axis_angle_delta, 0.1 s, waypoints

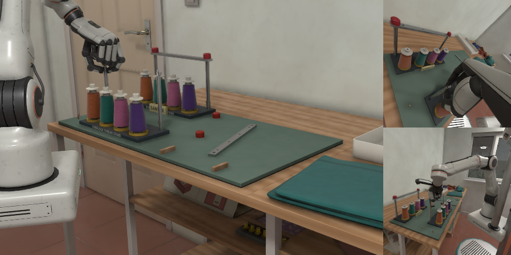R 267 546 169, 0 1 -100, 92 -38 -1, 0, tips 22 52 154, 26 80 156, 9 64 89, -14 61 80, -31 59 72. Base. Camera 281 -1173 466, 15 95 -28, 99 -17 -3

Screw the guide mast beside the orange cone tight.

position: -0.1 0.2 -0.1; rotation: -0.05 0.00 -1.00 23.0; thumb: 0.3 0.4 -0.2; index: 0.0 -0.2 -0.2; middle: 0.0 0.0 0.1; ring: 0.0 0.0 0.0; little: 0.1 -0.1 0.1
base: 0.0 0.0 0.0
